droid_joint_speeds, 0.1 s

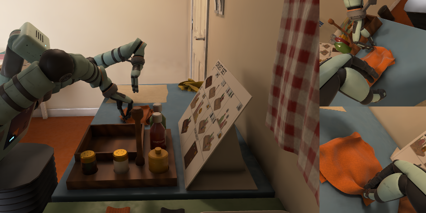R joints 152 26 -105 95 108 -75 119, 551 119 32, -1 0 -100, 100 10 -1, 0, tips 12 33 105, 18 42 105, 4 42 105. L joints 92 83 -41 83 164 -115 -22, 581 308 88, 0 0 -100, 1 100 0, 24, tips 13 -21 104, 17 -57 106, 4 -57 105. Torso joints 46. Base. Camera 693 -913 482, 0 93 -37, 100 -1 -2

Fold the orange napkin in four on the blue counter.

[-0.13, 0.13, 0.13, -0.08, -0.14, 0.12, -0.46, 1.00, 0.000, 0.000, 0.000, 0.000, 0.000, 0.000, 0.000, 0.000, 0.000, 0.00, 0.00, 0.00, 0.00, 0.00, 0.00, 0.00, 0.69, 0.000, 0.000, 0.000, 0.000, 0.000, 0.000, 0.000, 0.000, 0.000, 0.000, 0.000, 0.000, 0.00]
